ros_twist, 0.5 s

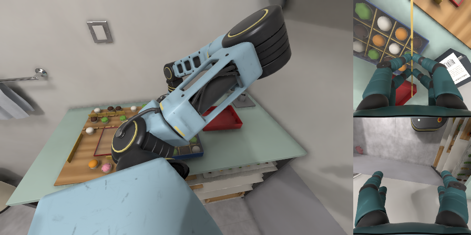R 484 -204 244, 0 0 -100, 0 100 0, 112, tips 19 -66 131, 19 66 131, -19 66 131, -19 -66 131. L 241 531 120, -1 0 -100, -31 95 0, 0, tips 19 6 130, 19 -7 131, -19 -7 131, -19 7 130. Base. Head 70 44. Camera 82 77 559, 25 67 -70, 94 -35 0

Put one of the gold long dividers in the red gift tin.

right_twist: {linear: {x: 0.000, y: 0.000, z: 0.000}, angular: {x: 0.00, y: 0.00, z: 0.00}}
right_gripper: {position: 0.112}
right_thumb: {thumb_x: 0.000, thumb_y: 0.000, thumb_z: 0.000}
right_index: {index_x: 0.000, index_y: 0.000, index_z: 0.000}
right_middle: {middle_x: 0.000, middle_y: 0.000, middle_z: 0.000}
right_ring: {ring_x: 0.000, ring_y: 0.000, ring_z: 0.000}
left_twist: {linear: {x: 0.291, y: 0.011, z: -0.025}, angular: {x: 0.01, y: 0.00, z: -0.61}}
left_gripper: {position: 0.000}
left_thumb: {thumb_x: 0.000, thumb_y: 0.000, thumb_z: 0.000}
left_index: {index_x: 0.000, index_y: 0.000, index_z: 0.000}
left_middle: {middle_x: 0.000, middle_y: 0.000, middle_z: 0.000}
left_ring: {ring_x: 0.000, ring_y: 0.000, ring_z: 0.000}
cmd_vel: {linear: {x: 0.000, y: 0.000}, angular: {z: 0.000}}
head: {pan: 0.00, tilt: 0.00}
